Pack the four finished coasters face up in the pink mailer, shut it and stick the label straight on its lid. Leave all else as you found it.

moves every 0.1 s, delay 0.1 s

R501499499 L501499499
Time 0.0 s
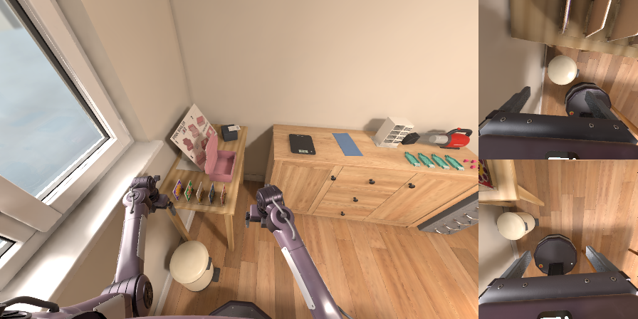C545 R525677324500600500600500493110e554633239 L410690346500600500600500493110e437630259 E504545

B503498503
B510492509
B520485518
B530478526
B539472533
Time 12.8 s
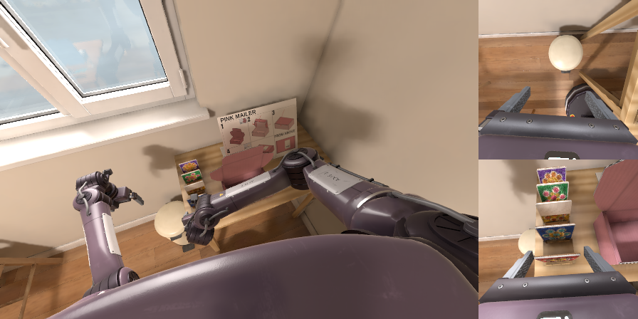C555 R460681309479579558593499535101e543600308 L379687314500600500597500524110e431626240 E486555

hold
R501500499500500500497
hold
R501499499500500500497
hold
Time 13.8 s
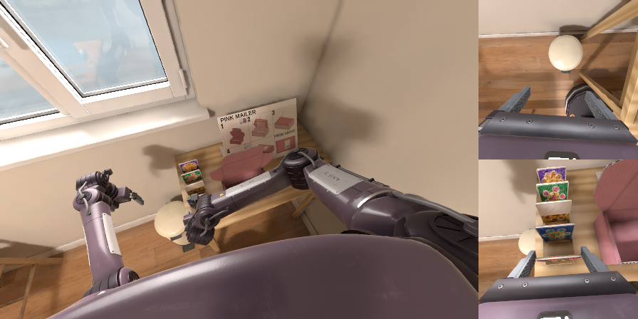C555 R460681309478579557594500535089e544599308 L379687314500600500597500524110e431626240 E486555

R501498499
R501488499
R501476499
R501464499497498499500
R501455499495495498500e516522483
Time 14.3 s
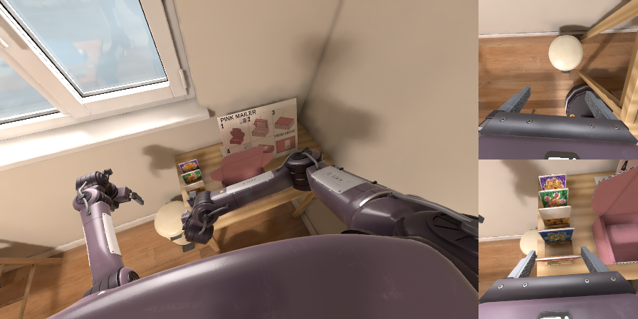C555 R460674309478580557593500536089e545601307 L379687314500600500597500524110e431626240 E486555

R515461507495495498500e524526476
R535475518494497497500e539528471
R550489525494500497500e550521472
R557499527496502498500e554504482
R558504527497503498500e554488496
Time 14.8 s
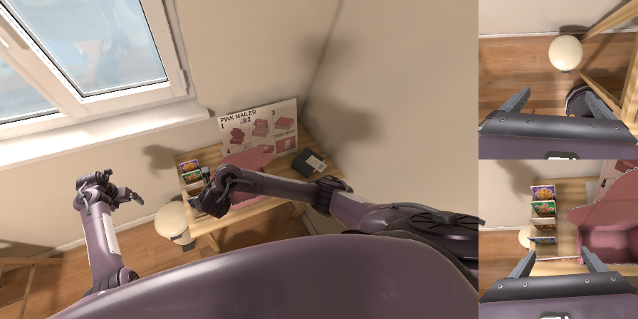C555 R476660317479586546591501541089e564614293 L379687314500600500597500524110e431626240 E486555

R557504527497503498500e551478502
R555504527496502498500e548475501
R554504526496502498500e545475498
R546503521497503499500e536478496
R534502515498502499500
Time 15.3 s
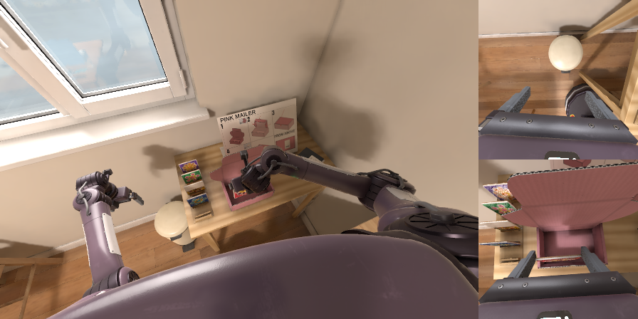C555 R506662332484590541593500537089e592603291 L379687314500600500597500524110e431626240 E486555

R520501509
hold
hold
hold
hold
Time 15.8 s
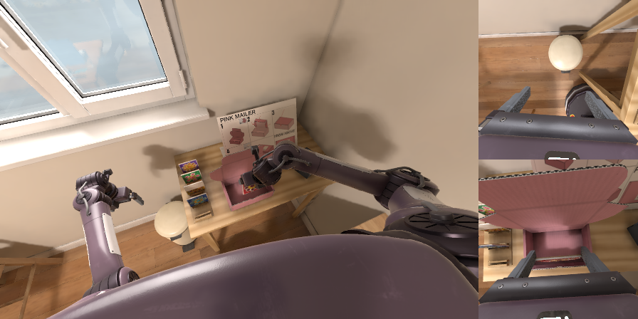C555 R513663335485591540593500536089e599599290 L379687314500600500597500524110e431626240 E486555

hold
hold
R500500498
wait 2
R500501499
R500509499
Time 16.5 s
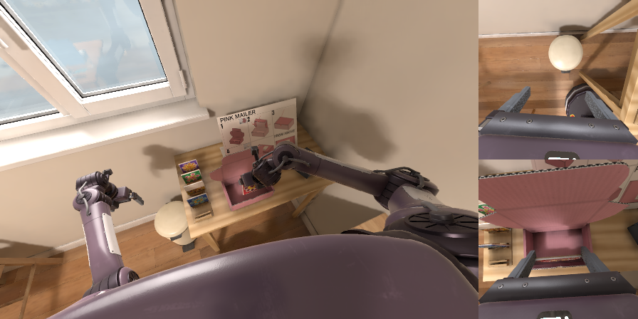C555 R513663335485591540593500536089e599599290 L379687314500600500597500524110e431626240 E486555

R500519499
R499530499
R499536499
R498534501
R497528504
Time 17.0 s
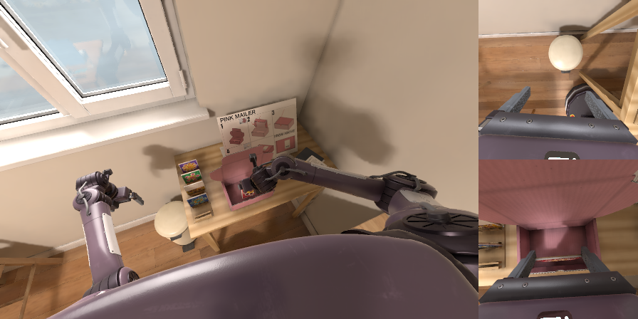C555 R513676335486591539594500535089e599601287 L379687314500600500597500524110e431626240 E486555

R495518511
R494510516
R494513516e486504509
R494515515e485504509
R495516515e485505507
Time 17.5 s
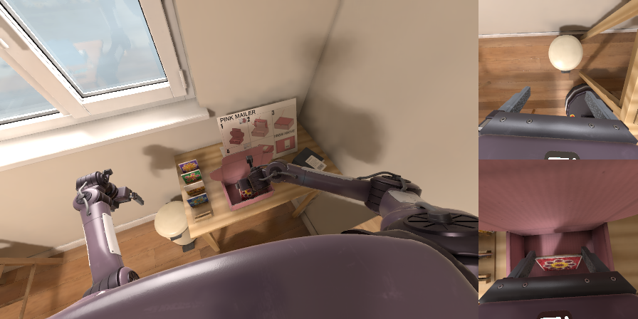C555 R510686342485591539594500535090e593604290 L379687314500600500597500524110e431626240 E486555

R496516512e486505506
R497518509
R497519507
R498519504
R499516502500500500515
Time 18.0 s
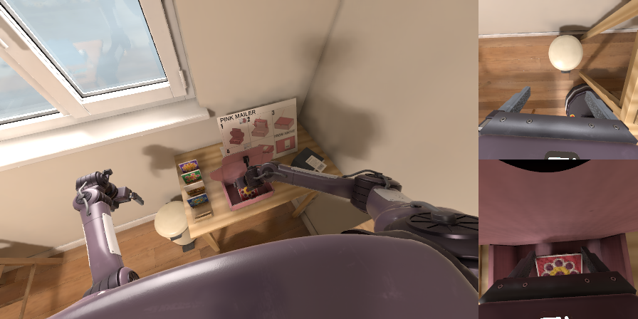C555 R507696349485591539593500535090e587606292 L379687314500600500597500524110e431626240 E486555

R501510500
R501503499
hold
hold
hold
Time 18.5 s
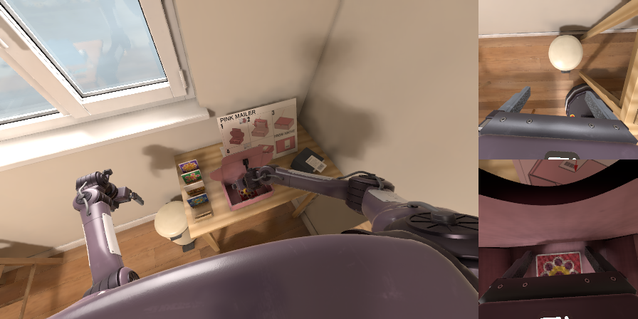C555 R507701349485591539593500535105e584608292 L379687314500600500597500524110e431626240 E486555

R500498499
R501490497501500500500
R502479495
R504465491502500501500
R504454487503500501500e520487498
R497450485503500501500e515489500
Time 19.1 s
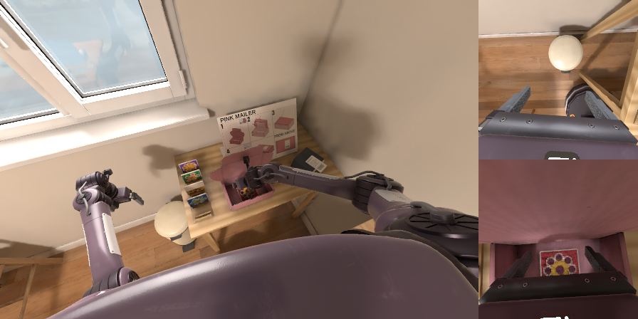C555 R508692347485590541594500535105e590605291 L379687314500600500597500524110e431626240 E486555

R487452483504500502500e505496500
R470465481505500502500e490507502
R456480480505500502500e474514506
R447491480505500502500e465514511
R445496482506501502500e461510514
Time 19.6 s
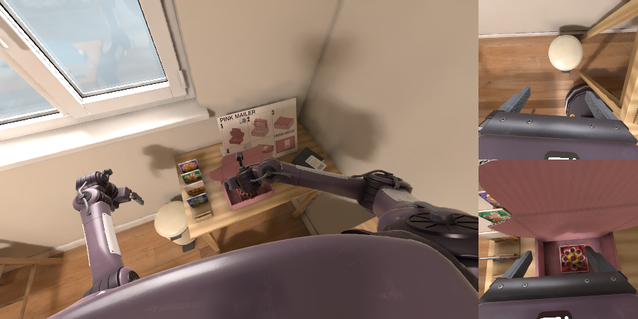C555 R496671338482586548593500536105e589605292 L379687314500600500597500524110e430626240 E486555

R446498482506500502500e457506516
R447498481506500502500e455503516
R449498482506500502500e453501514
R453498483505500502500e455499510
R464498487504500502500
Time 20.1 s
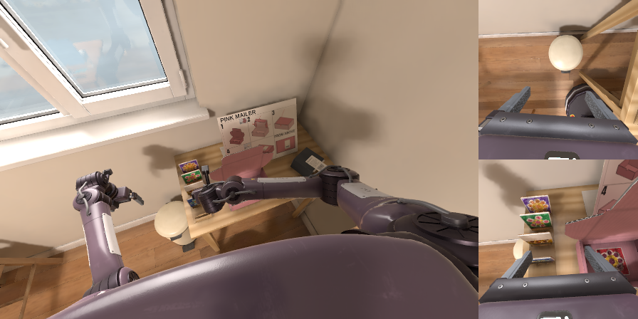C555 R466670328479579557594499535105e565609300 L379687314500600500597500524110e431626240 E486555

R476499491
R489499495501499501500
hold
R502499499500500501500
hold
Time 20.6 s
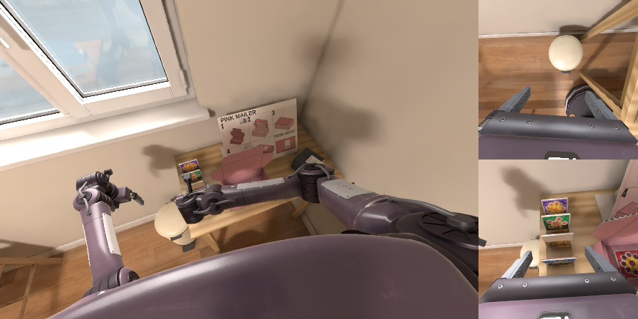C555 R454670324478577560594499535105e554608301 L379687314500600500597500524110e431626240 E486555

R501501499
R501511499
R501520499
R500524499
R500522499500499500497
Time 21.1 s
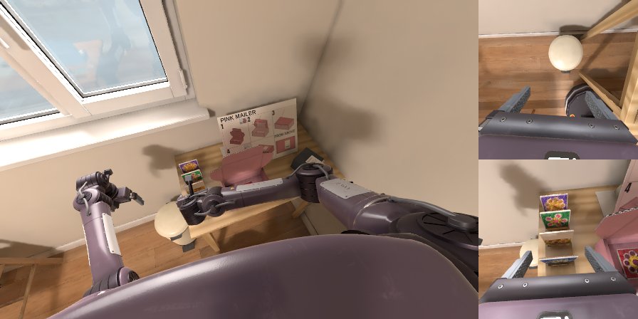C555 R454675324478577560594500535105e553608301 L379687314500600500597500524110e431626240 E486555

R501513499
hold
R502500499
hold
R501499499500500500497
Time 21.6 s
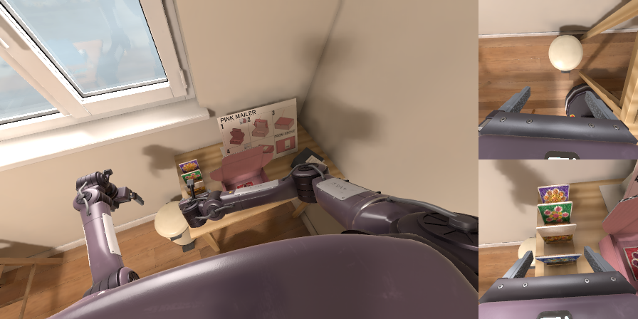C555 R454681324477577560593500536102e551608301 L379687314500600500597500524110e431626240 E486555

hold
R501499499500500500497
hold
R501500499500500500497
hold
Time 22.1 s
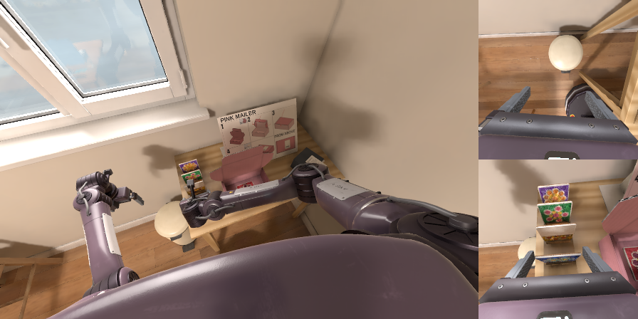C555 R454681324477577560593500536096e551608301 L379687314500600500597500524110e431626240 E486555

R501499499500500501497
hold
R501499500500500500497
hold
hold
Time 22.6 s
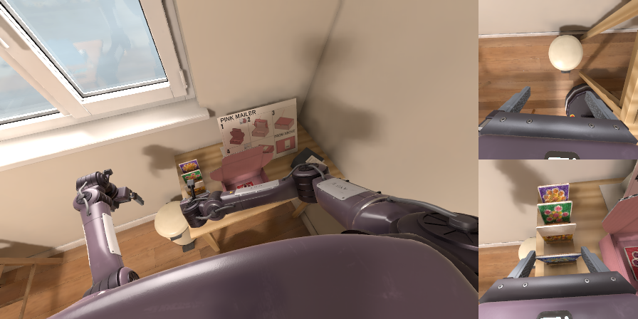C555 R454681324477577560593500536090e551608301 L379687314500600500597500524110e431626240 E486555

R501497499
R501488499
R501476499
R501460498497497499500
R505450500494494497500
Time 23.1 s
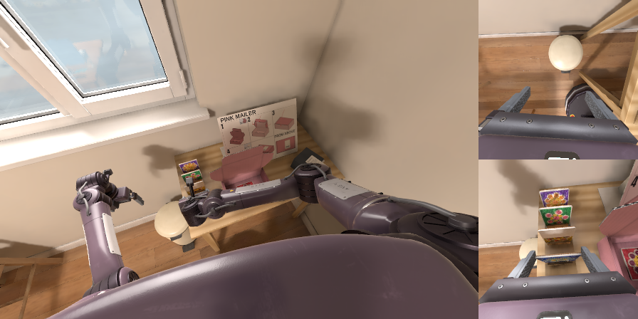C555 R454676324477577560593500536089e553608301 L379687314500600500597500524110e431626240 E486555

R525461505493495497500e525522473
R547479510493498497500e534521468
R559494513494501497500
R563502512495503497500
R564505512495503498500
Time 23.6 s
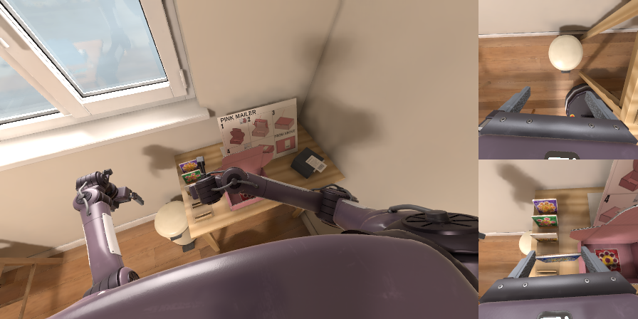C555 R471660327478585548591501541089e569618286 L379687314500600500597500524110e431626240 E486555

R563506512495503498500e528505467
R561506511496503497500e521503471
R558505510496503497500e515503474
R546504508496502498500
R532503505497502499500
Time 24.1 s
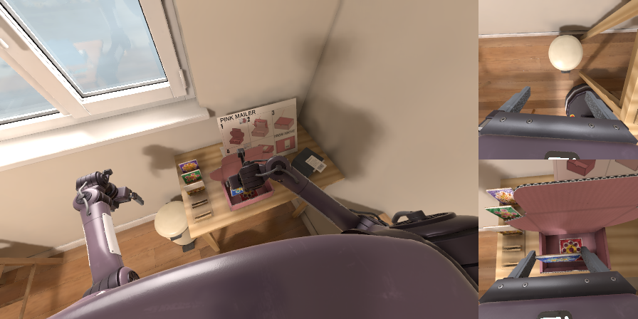C555 R504662334483589542593500537089e583621268 L379687314500600500597500524110e431626240 E486555

R516502502
hold
R500499499500500499500
R500499499
hold
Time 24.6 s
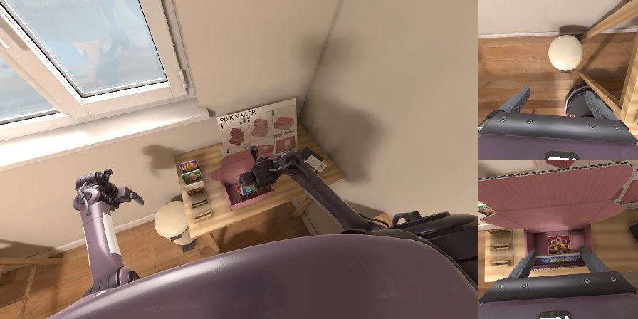C555 R512663335485591539594500535089e585622264 L379687314500600500597500524110e431626240 E486555

hold
hold
R500509499
R500520500
R500530500
R500535500
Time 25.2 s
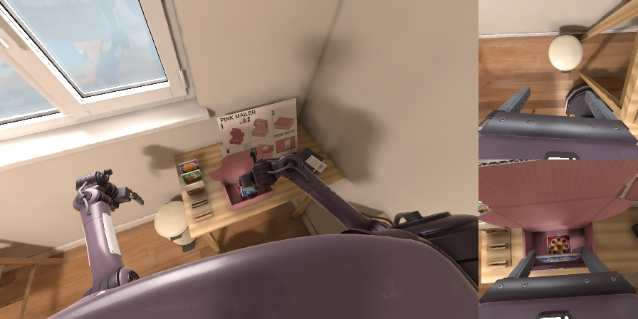C555 R512668336486591539594500535089e589619266 L379687314500600500597500524110e431626240 E486555

R500532503
R498524507
R495516512
R494511516
R494513515
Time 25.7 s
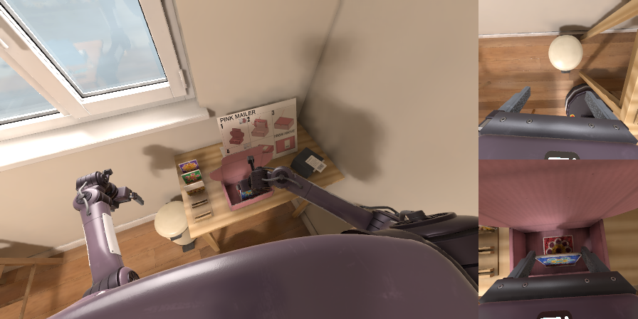C555 R511682340485591539594500535090e591616271 L379687314500600500597500524110e431626240 E486555

R494515514
R495516513
R496517511
R497519508
R498520505
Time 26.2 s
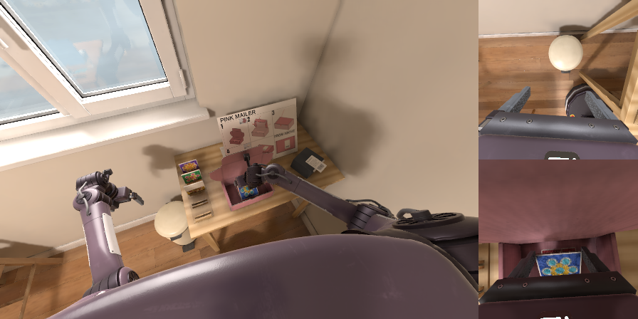C555 R508691348485591539594500535090e585617276 L379687314500600500597500524110e431626240 E486555

R500519503e494500507
R500516501501500500515
R500509500
hold
hold
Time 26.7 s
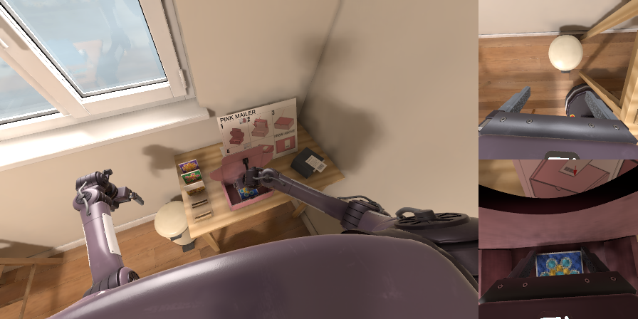C555 R507700350485591539594500535090e582618278 L379687314500600500597500524110e431626240 E486555

hold
hold
R501500498
R502491496500500500500
R503479493501500500500
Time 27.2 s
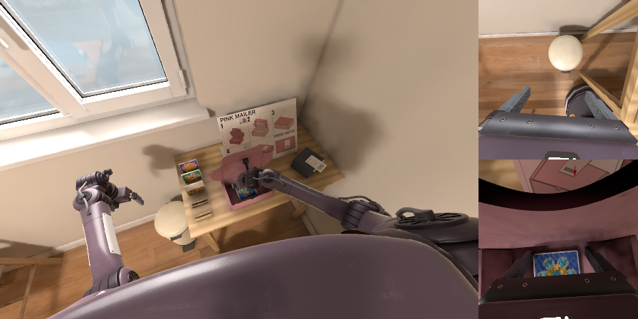C555 R507699350485591539594500535105e582618278 L379687314500600500597500524110e431626240 E486555

R504463490502500500500
R503451487503500501500
R494447483503499501500e510497493
R482451480503498501500
R466464480503496501500
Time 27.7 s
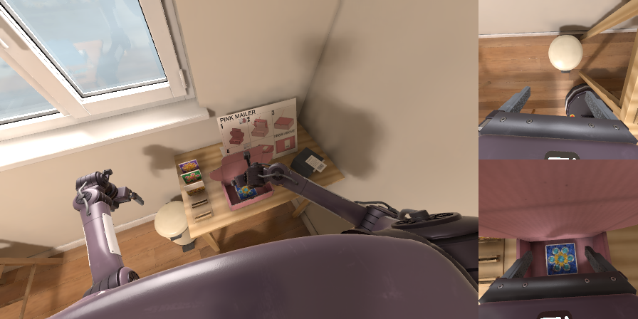C555 R505677343483588543593500536105e589616274 L379687314500600500597500524110e430626240 E486555

R452478480503495501500
R445486480503495501500
R443490480502495502500
R444492480502494502500
R444493481503494502500e463499524
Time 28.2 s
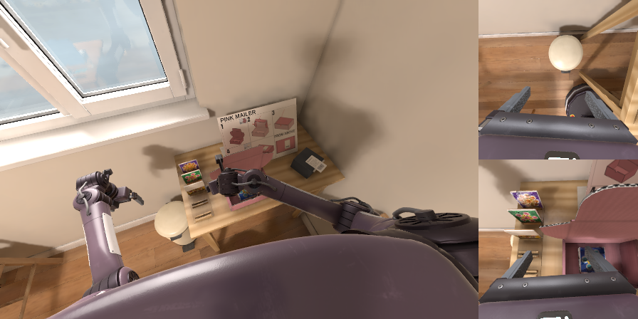C555 R478667332477586546589500545105e578620278 L379687314500600500597500524110e431626240 E486555

R443493485504495502500e459495526
R444495493505497502500e457492524
R452500513507501504500e460486526
R463505535509505505500e464481527
R477509549510508506500e470480523
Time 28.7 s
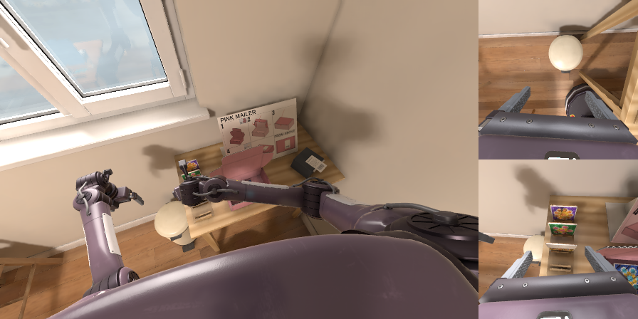C555 R449666333472579554588499548105e556616293 L379687314500600500597500524110e431626240 E486555

R488509551509509506500e475483516
R495507542507508505500
R498504528506505503500
R500502513503503502500
hold
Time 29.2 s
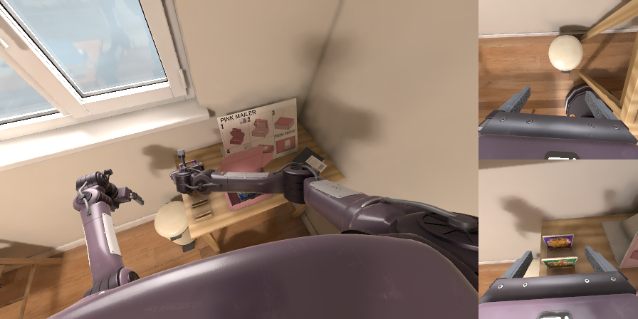C555 R442670354475569568593499536105e543608300 L379687314500600500597500524110e431626240 E486555

R503500500
hold
hold
hold
R501510499
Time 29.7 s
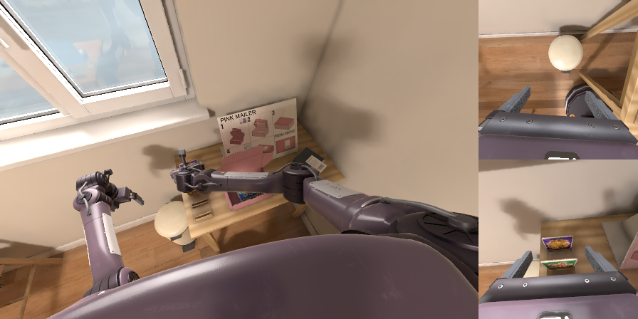C555 R443670354474569568594500535105e543608300 L379687314500600500597500524110e431626240 E486555

R502521499
R502525499
R501522500500499500497
R502513499
R502504499
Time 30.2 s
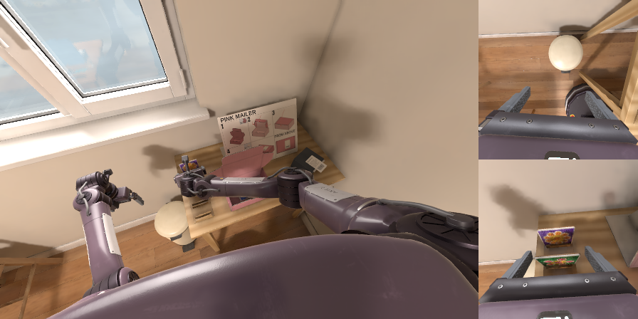C555 R443681355474569568593500536105e540609298 L379687314500600500597500524110e431626240 E486555

hold
R501499499500500500497
hold
R501499499500501500497
hold
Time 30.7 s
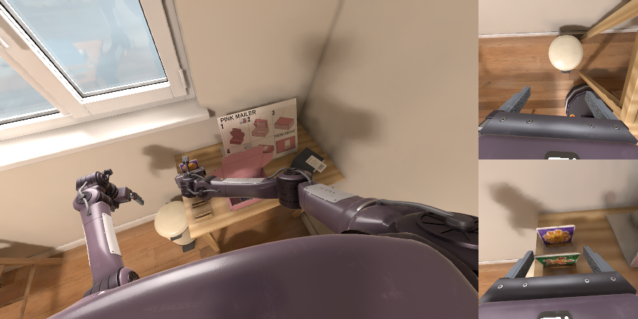C555 R443681355474569568593500536096e539609298 L379687314500600500597500524110e431626240 E486555

R501498499501500501497
hold
R502499500500500500497
hold
R501499499500500500497
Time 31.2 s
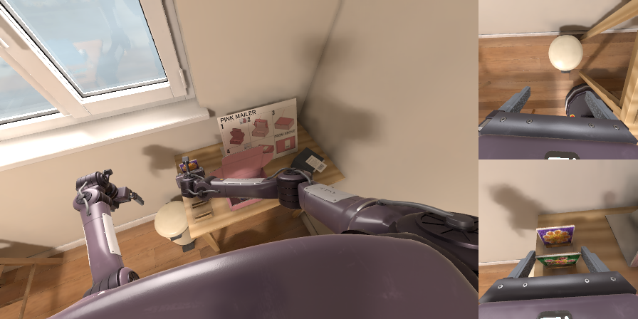C555 R443681355474569568594500535090e539609298 L379687314500600500597500524110e431626240 E486555

R501499499
R501497499
R501489499
R501478499
R501463499498498499500e512495509
R502452498496496498500e515496508
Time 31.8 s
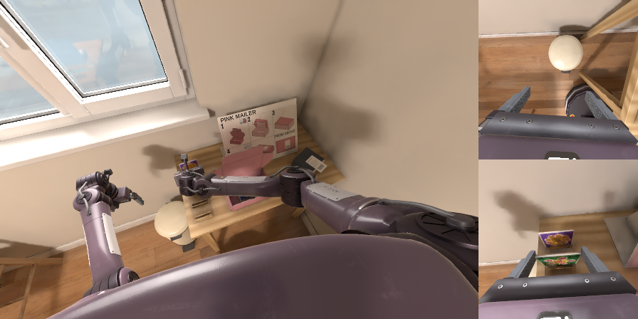C555 R443675354474569568593500536089e541609299 L379687314500600500597500524110e431626240 E486555

R503448493494494498500e515502501
R507453484493491497500
R515470467493491496500
R523489452493491495500
R530500449493492495500
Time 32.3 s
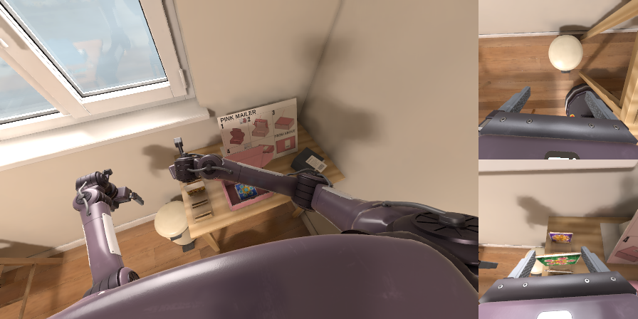C555 R447653343470578555587500549089e551612296 L379687314500600500597500524110e431626240 E486555

R537502454492494495500
R547503471492497496500
R555504488493500496500
R558506502495503496500
R559507511496505497500e511509462
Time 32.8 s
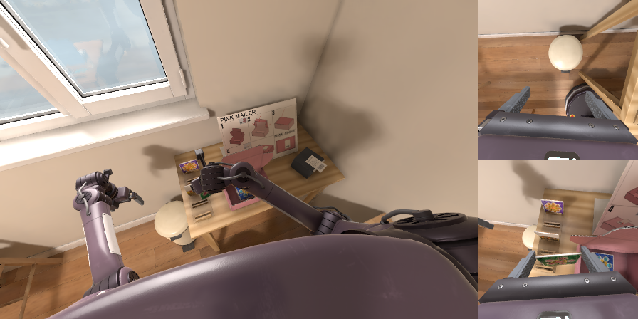C555 R471654328472587542584500554089e563625274 L379687314500600500597500524110e431626240 E486555

R559510514496507497500e509506468
R557513514496509498500e510503473
R555516513497510498500
R551516512498510498500
R540513509499507499500
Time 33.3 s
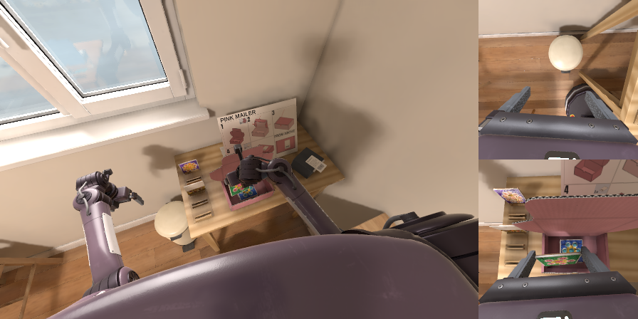C555 R502661336482590539591500541089e571628257 L379687314500600500597500524110e431626240 E486555

R527509506499505500500
R514504503
R504500500500501499500
R500499499
hold
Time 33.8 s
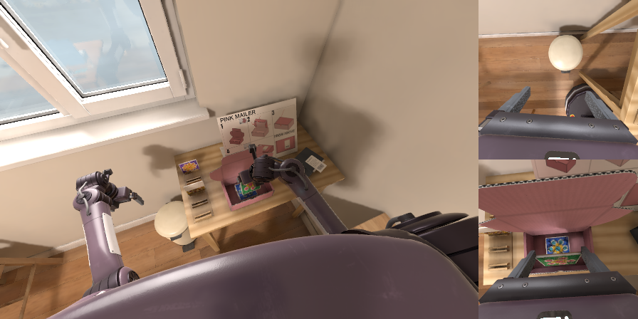C555 R511664338485591539593500536089e576627253 L379687314500600500597500524110e431626240 E486555

R501501499
R501510499
R501521499
R501531500
R501536501
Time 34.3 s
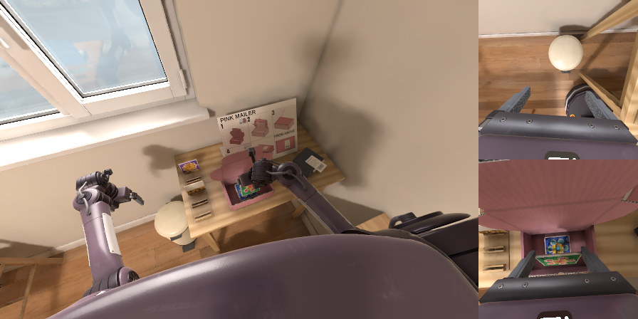C555 R511671338486591539594499535089e582624257 L379687314500600500597500524110e431626240 E486555

R500530506
R497520511
R494515514
R494515514
R494515514
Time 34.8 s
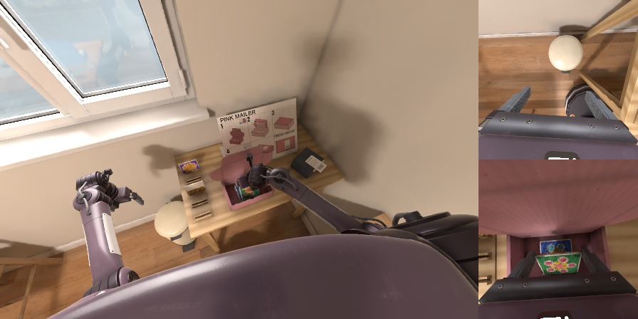C555 R510685344485591539594500535090e585621264 L379687314500600500597500524110e431626240 E486555

R495517513
R497519509
R498520506
R499520503
R500518501501500501515
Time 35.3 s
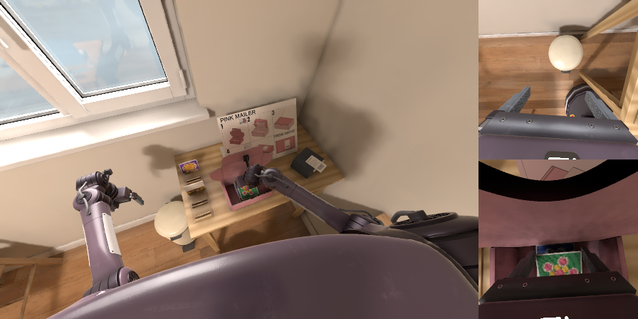C555 R507695350485591539594500535090e580622270 L379687314500600500597500524110e431626240 E486555

R501510500
R501503499
hold
hold
hold
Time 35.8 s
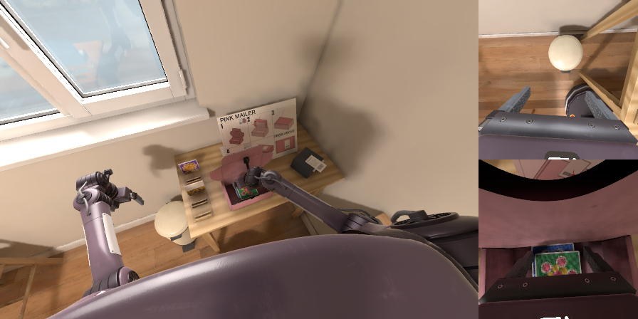C555 R507698350484590540593501535104e580622271 L379687315500600500597500524110e431626241 E486555

R501501499
R502492496e504498502
R503480493501500499500
R504462490502500500500
R503451485503500500500
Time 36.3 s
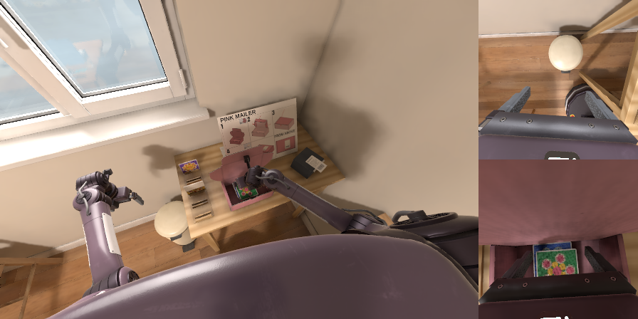C555 R508692348484590540593501536105e582621270 L379687314500600500597500524110e431626240 E486555

R492448482503499501500
R478453480503498501500
R461467480503496501500
R449481480503495501500
R444488480503495501500
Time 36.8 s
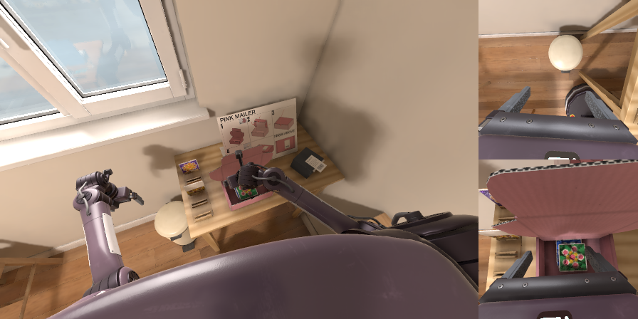C555 R495670338480587545592500540105e583622266 L379687315500600500597500524110e431626241 E486555

R443491480503494502500
R443492480503494502500
R443493480503495502500
R443493487503495502500e460495527
R445495498504496503500e457492526
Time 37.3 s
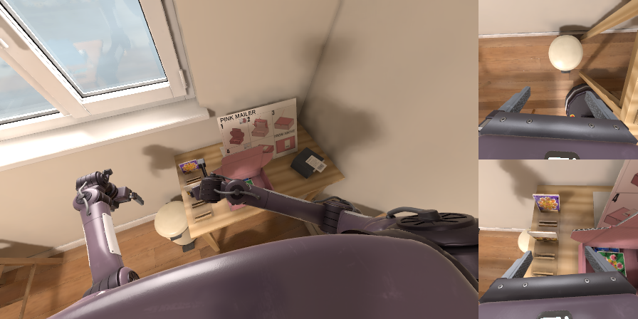C555 R464665328474584547587500549105e568621280 L379687314500600500597500524110e431626240 E486555

R453499519507500504500e461488525
R465503540509504505500e465484524
R477505553509506505500e470483520
R485506557509506505500e472485516
R488507557509507505500e471486512
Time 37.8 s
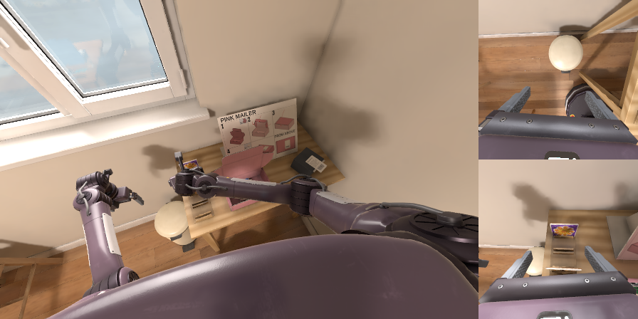C555 R443667346471574560590498544105e548614294 L379687314500600500597500524110e431626240 E486555

R489507554508507505500e467486508
R491504541506505504500e471488503
R495502527504503503500e478491500
R500502513502502502500
hold
